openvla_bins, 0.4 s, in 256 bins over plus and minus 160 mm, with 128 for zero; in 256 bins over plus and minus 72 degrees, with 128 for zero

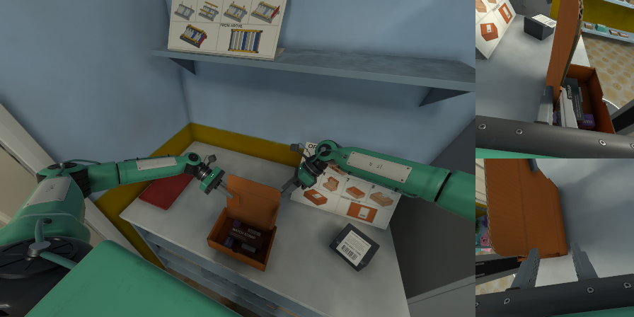R 175 121 669, -58 67 47, 35 -32 88, 45. L -26 145 724, 80 60 -3, -45 55 -70, 6. Base. Camera 766, 0 -75 -66

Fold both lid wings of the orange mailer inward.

74 101 134 96 137 100 104 127 128 128 128 128 128 0 128 128 128
